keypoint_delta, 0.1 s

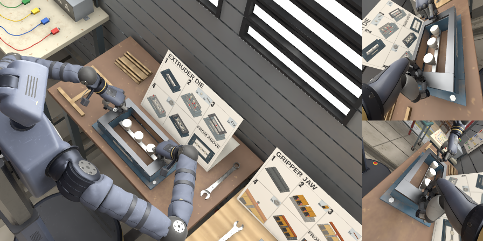R 31 1758 809, 0 100 0, -70 0 71, 12, tips 18 28 106, 17 66 108, 6 43 71, -10 40 61, -22 40 54. L -169 1756 1031, 0 100 0, -98 0 22, 13, tips 18 -27 107, 18 -66 108, 6 -44 72, -10 -39 63, -22 -39 58. Base. Camera 2677, 5 87 49, 100 -6 0

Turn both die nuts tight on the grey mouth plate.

R499499501507501512492501488t499500500i500501500m500500502r500500502l501499502 L500501500504499487495499515t500500500i499500500m500500502r500500501l500500502 B500500500
